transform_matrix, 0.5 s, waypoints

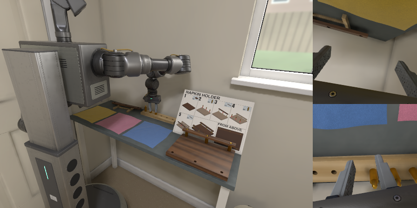R 468 -295 88, 12 -2 -99, 1 100 -2, 34. L 424 187 116, 85 -15 -50, 14 99 -6, 110. Base. Camera -560 -684 576, 88 31 -37, 35 -94 3
right matrix: -0.993 0.012 0.120 0.468 0.010 1.000 -0.024 -0.295 -0.120 -0.023 -0.993 0.088; gripper: 0.034
left matrix: -0.499 0.144 0.855 0.424 0.024 0.988 -0.152 0.187 -0.866 -0.055 -0.497 0.116; gripper: 0.110
base: 0.000 0.000 0.000

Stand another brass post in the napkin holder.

right matrix: -0.977 0.176 0.124 0.528 0.174 0.984 -0.024 -0.289 -0.126 -0.001 -0.992 0.049
